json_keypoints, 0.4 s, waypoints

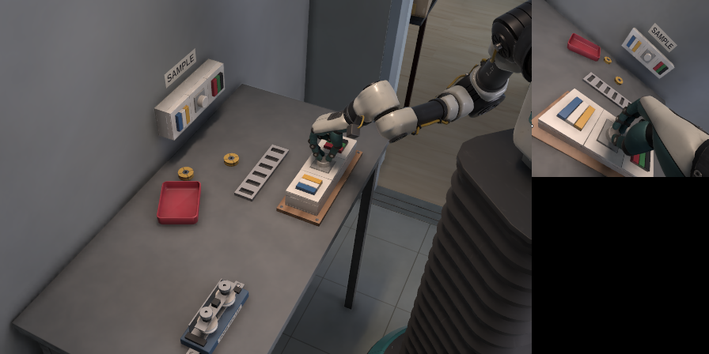R 310 -377 91, 2 -1 -100, 71 -70 2, 6, tips 15 35 125, 23 55 124, 6 56 124, -10 40 65, -21 39 59. Base. Camera 784 624 1042, -22 -70 -68, -95 31 0
{"arm": {"points": [307.3, -376.0, 210.9, 301.1, -368.1, 90.7, 319.3, -386.1, 91.3], "thumb": [14.7, 35.0, 124.6], "index": [23.1, 55.5, 124.4], "middle": [6.0, 55.9, 124.3], "ring": [-9.8, 40.2, 65.4], "little": [-21.4, 39.0, 59.0]}, "base": [0.0, 0.0, 0.000]}

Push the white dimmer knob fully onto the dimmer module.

{"arm": {"points": [302.5, -377.0, 250.1, 262.8, -337.5, 130.2, 341.7, -416.4, 130.0], "thumb": [14.7, -8.0, 124.0], "index": [23.8, 101.1, 125.5], "middle": [6.5, 99.4, 125.6], "little": [-21.3, 39.0, 59.8]}, "base": [-0.1, -0.1, 0.000]}
